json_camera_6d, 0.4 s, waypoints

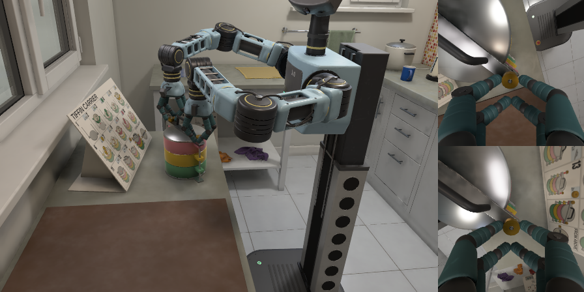R -169 -112 1272, -2 90 44, -96 -14 23, 23, tips 19 -19 132, 19 20 132, -19 7 128, -19 -8 127. L -66 -28 1103, -3 90 44, 96 14 -22, 24, tips 18 19 131, 19 -21 131, -19 -7 128, -19 8 128. Base. Camera 636, 2 -90 -44
{"right": {"position": [-0.169, -0.112, 1.272], "rotation": [-0.267, 0.418, -0.869, -0.963, -0.138, 0.230], "gripper": 0.023, "thumb": [0.019, -0.019, 0.132], "index": [0.019, 0.020, 0.132], "middle": [-0.019, 0.007, 0.128], "ring": [-0.019, -0.008, 0.127]}, "left": {"position": [-0.066, -0.028, 1.103], "rotation": [0.263, -0.420, 0.869, 0.964, 0.141, -0.224], "gripper": 0.024, "thumb": [0.018, 0.019, 0.131], "index": [0.019, -0.021, 0.131], "middle": [-0.019, -0.007, 0.128], "ring": [-0.019, 0.008, 0.128]}, "base": [0.000, 0.000, 0.000]}

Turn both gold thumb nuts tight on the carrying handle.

{"right": {"position": [-0.185, -0.111, 1.269], "rotation": [0.684, 0.335, -0.648, -0.729, 0.285, -0.622], "gripper": 0.029, "thumb": [0.019, -0.023, 0.131], "index": [0.019, 0.022, 0.131], "middle": [-0.019, 0.021, 0.131], "ring": [-0.019, -0.020, 0.131]}, "left": {"position": [-0.050, -0.029, 1.108], "rotation": [-0.684, -0.336, 0.647, 0.729, -0.283, 0.624], "gripper": 0.027, "thumb": [0.018, 0.020, 0.130], "index": [0.019, -0.023, 0.131], "middle": [-0.019, -0.016, 0.129], "ring": [-0.019, 0.017, 0.129]}, "base": [0.000, 0.000, 0.001]}
